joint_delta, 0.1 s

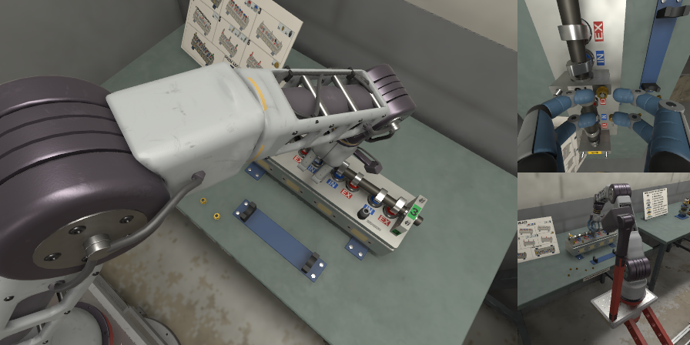R joints 18 39 80 12 65 157, 868 -151 1060, 1 20 -98, -100 2 0, 23, tips 18 -19 131, 18 20 131, -18 19 130, -18 -19 130. Torso joints 470. Base. Camera 558 -249 1639, 32 28 -91, 65 -76 -1

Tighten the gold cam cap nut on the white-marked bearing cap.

R491517465461565231500t500500500i500500500m500500500r500501500
